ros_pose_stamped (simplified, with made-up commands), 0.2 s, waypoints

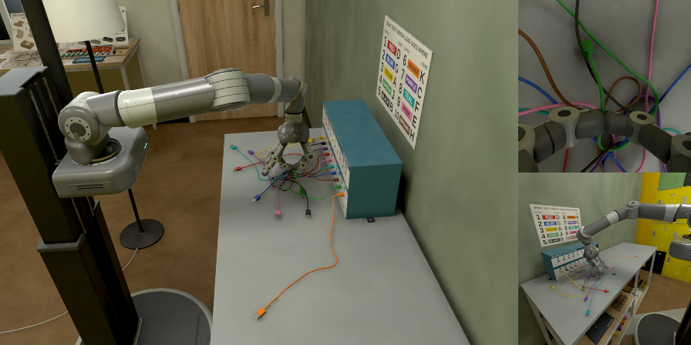R 637 226 72, -4 -26 -97, -100 1 4, 0, tips 0 -12 159, 30 105 172, 0 7 161, -30 98 175. Base. Camera 510 -1015 893, 0 83 -55, 100 -4 -5
pose: {position: {x: 0.6371, y: 0.2260, z: 0.0723}, orientation: {x: 0.698, y: -0.704, z: 0.078, w: 0.104}}
gripper: {position: 0.0000}
thumb: {thumb_x: 0.0000, thumb_y: -0.0116, thumb_z: 0.1591}
index: {index_x: 0.0303, index_y: 0.1045, index_z: 0.1725}
middle: {middle_x: 0.0000, middle_y: 0.0066, middle_z: 0.1614}
ring: {ring_x: -0.0303, ring_y: 0.0977, ring_z: 0.1749}
base: {forward: 0.0000, left: 0.0000, turn_left: 0.000}

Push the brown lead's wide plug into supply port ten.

pose: {position: {x: 0.6222, y: 0.2362, z: 0.0931}, orientation: {x: 0.698, y: -0.704, z: 0.077, w: 0.107}}
thumb: {thumb_x: 0.0000, thumb_y: 0.0047, thumb_z: 0.1481}
index: {index_x: 0.0303, index_y: 0.1081, index_z: 0.1701}
middle: {middle_x: 0.0000, middle_y: -0.0190, middle_z: 0.1426}
ring: {ring_x: -0.0303, ring_y: 0.0941, ring_z: 0.1759}
